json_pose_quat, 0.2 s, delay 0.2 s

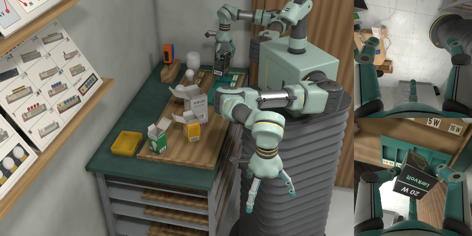R 7 -664 229, 11 2 -99, -80 -59 -10, 70, tips 0 -37 145, 39 23 146, -40 23 146. L 424 439 357, 0 0 -100, 0 -100 0, 142, tips 0 82 147, 71 -41 147, -71 -41 147. Base. Camera 933 1184 1241, -27 -78 -57, -93 37 -6
{"right": {"position": [0.007, -0.664, 0.229], "rotation": [0.032, -0.890, 0.454, -0.044], "gripper": 0.070, "thumb": [0.000, -0.037, 0.145], "index": [0.039, 0.023, 0.146], "middle": [-0.040, 0.023, 0.146]}, "left": {"position": [0.424, 0.439, 0.357], "rotation": [0.000, 1.000, 0.000, -0.001], "gripper": 0.142, "thumb": [0.000, 0.082, 0.147], "index": [0.071, -0.041, 0.147], "middle": [-0.071, -0.041, 0.147]}, "base": [0.000, 0.000, 0.000]}

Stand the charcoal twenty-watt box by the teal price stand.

{"right": {"position": [-0.067, -0.746, 0.172], "rotation": [0.027, -0.939, 0.339, -0.057], "gripper": 0.055, "thumb": [0.000, -0.032, 0.144], "index": [0.027, 0.019, 0.144], "middle": [-0.028, 0.018, 0.144]}, "left": {"position": [0.423, 0.439, 0.356]}}
